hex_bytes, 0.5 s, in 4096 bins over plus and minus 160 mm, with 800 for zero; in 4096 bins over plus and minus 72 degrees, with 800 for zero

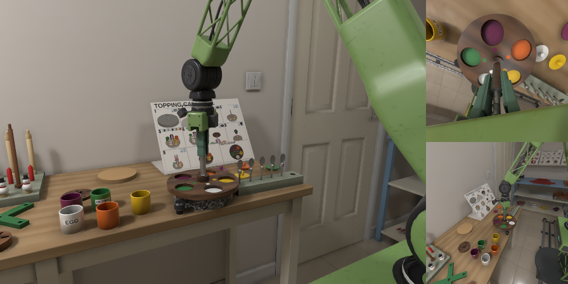R -31 243 836, 0 100 0, 36 0 93, 17. Base. Camera 376, 0 23 97, 100 0 0

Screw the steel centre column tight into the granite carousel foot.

7F98087F47F67FA846BE0800800800
